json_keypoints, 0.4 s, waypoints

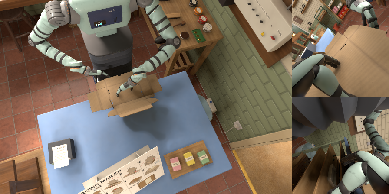R 265 -120 815, 49 23 -84, 14 93 33, 81, tips 12 -11 103, 18 89 104, 3 90 105. L 418 -8 873, 12 0 -99, -8 100 -1, 81, tips 13 6 103, 18 -89 104, 3 -90 105. Base. Camera 869 -131 2031, -30 19 -93, 35 93 8
{"right": {"points": [205.7, -147.2, 916.2, 257.7, -166.7, 798.5, 271.6, -72.9, 832.2], "thumb": [12.3, -11.0, 103.0], "index": [17.8, 88.8, 104.3], "middle": [3.4, 89.8, 105.2]}, "left": {"points": [404.6, -8.2, 992.3, 414.4, 41.8, 872.5, 422.6, -58.5, 873.6], "thumb": [13.5, 6.2, 102.5], "index": [17.9, -88.9, 104.0], "middle": [3.3, -89.8, 105.1]}, "base": [0.0, 0.0, 0.000]}

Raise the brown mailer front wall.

{"right": {"points": [218.1, -147.1, 948.6, 269.9, -166.7, 830.9, 283.9, -72.9, 864.4], "thumb": [12.4, -11.1, 103.4], "index": [17.7, 88.6, 104.5], "middle": [3.5, 90.0, 105.2]}, "left": {"points": [404.9, -9.3, 985.3, 414.2, 37.0, 866.5, 421.2, -50.7, 865.5], "thumb": [15.3, 5.4, 102.7], "index": [18.1, -89.7, 103.7], "middle": [5.5, -83.1, 107.0]}, "base": [0.0, 0.1, 0.000]}
